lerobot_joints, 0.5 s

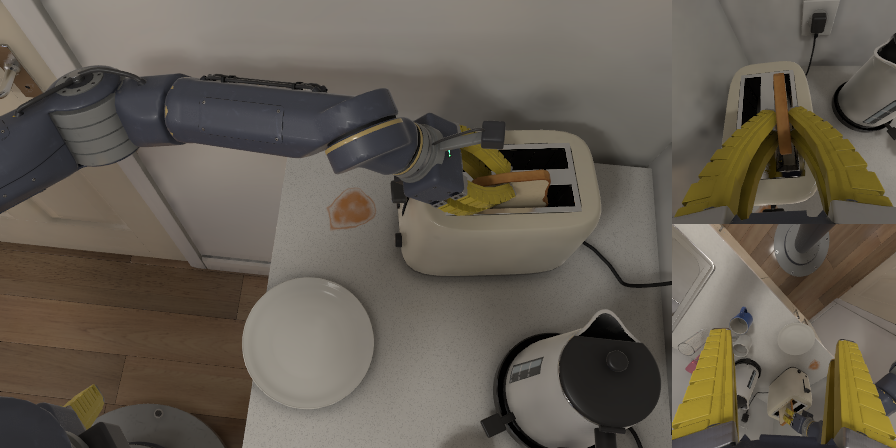R joints 117 34 -67 124 -98 135 -129, 339 -137 430, 0 0 -100, 0 100 0, 110. L joints 79 9 -65 67 -147 71 3, 856 -60 232, 65 -41 -65, -53 -85 0, 8. Camera 492 -231 988, 20 30 -93, 83 -56 -1
{"right_j1.pos": 117.3, "right_j2.pos": 33.9, "right_j3.pos": -66.7, "right_j4.pos": 123.7, "right_j5.pos": -98.1, "right_j6.pos": 134.5, "right_j7.pos": -129.1, "right_grip.pos": 100, "left_j1.pos": 79.3, "left_j2.pos": 9.4, "left_j3.pos": -64.7, "left_j4.pos": 67.3, "left_j5.pos": -146.9, "left_j6.pos": 70.7, "left_j7.pos": 2.9, "left_grip.pos": 7}

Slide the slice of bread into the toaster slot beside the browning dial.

{"right_j1.pos": 117.3, "right_j2.pos": 33.9, "right_j3.pos": -66.7, "right_j4.pos": 123.7, "right_j5.pos": -98.1, "right_j6.pos": 134.5, "right_j7.pos": -129.2, "right_grip.pos": 100, "left_j1.pos": 78.2, "left_j2.pos": 9.7, "left_j3.pos": -65.8, "left_j4.pos": 67.4, "left_j5.pos": -146.8, "left_j6.pos": 68.6, "left_j7.pos": 4.2, "left_grip.pos": 41}
